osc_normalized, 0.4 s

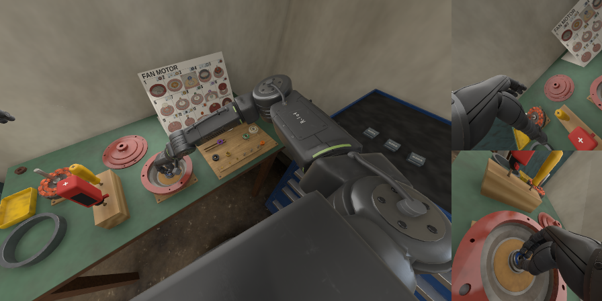R 486 37 30, 1 1 -100, 55 83 1, 8, tips 12 29 104, 20 50 105, 5 50 105, -8 34 55, -18 33 50. L 498 270 353, 0 0 -100, -100 0 0, 81, tips 13 10 103, 18 -89 104, 3 -90 105, -11 -90 102, -24 -88 86. Base. Camera 113 -34 565, 54 -27 -80, -46 -89 0

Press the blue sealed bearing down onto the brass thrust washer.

[-0.004, 0.005, 0.037, 0.000, 0.000, 0.000, 0.47, 0.005, -0.032, 0.003, 0.004, 0.030, 0.004, -0.001, 0.030, 0.001, 0.000, 0.000, 0.000, 0.000, 0.000, 0.000, 0.000, 0.000, 0.000, -0.003, -0.001, 0.000, -1.00, 0.000, 0.000, 0.000, 0.000, 0.000, 0.000, 0.000, 0.000, 0.000, 0.000, 0.000, 0.000, 0.000, 0.000, 0.000, 0.000, 0.000, 0.000]
